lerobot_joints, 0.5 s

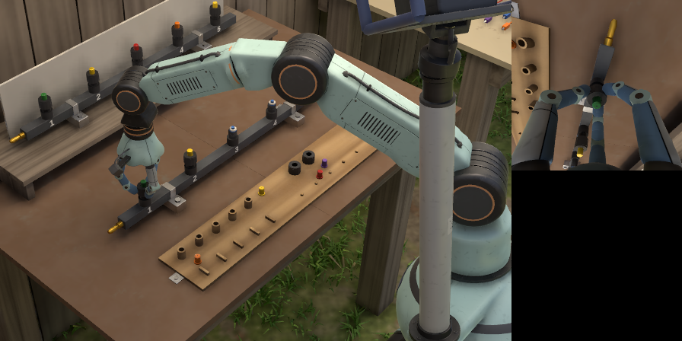R joints -26 48 59 -4 65 42, 565 280 892, 0 0 -100, 97 -26 0, 23, tips 0 -19 146, 18 8 146, -15 11 146. Torso joints 236. Base. Camera -495 1148 2109, 49 -57 -65, -75 -66 2
{"j1.pos": -25.7, "j2.pos": 47.6, "j3.pos": 58.8, "j4.pos": -4.5, "j5.pos": 65.1, "j6.pos": 42.4, "grip.pos": 16, "thumb_x.pos": 0.0, "thumb_y.pos": -19.4, "thumb_z.pos": 146.2, "index_x.pos": 18.4, "index_y.pos": 7.7, "index_z.pos": 146.3, "middle_x.pos": -15.1, "middle_y.pos": 11.4, "middle_z.pos": 146.2, "t1.pos": 236.0, "forward.pos": 0.0, "left.pos": 0.0, "turn_left.pos": 0.0}

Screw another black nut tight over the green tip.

{"j1.pos": -25.7, "j2.pos": 47.4, "j3.pos": 59.1, "j4.pos": -4.2, "j5.pos": 64.8, "j6.pos": 102.3, "grip.pos": 5, "thumb_x.pos": 0.0, "thumb_y.pos": 1.6, "thumb_z.pos": 135.2, "index_x.pos": -11.7, "index_y.pos": 0.6, "index_z.pos": 129.5, "middle_x.pos": 4.9, "middle_y.pos": -11.9, "middle_z.pos": 128.6, "t1.pos": 236.0, "forward.pos": -0.1, "left.pos": 0.2, "turn_left.pos": 0.0}
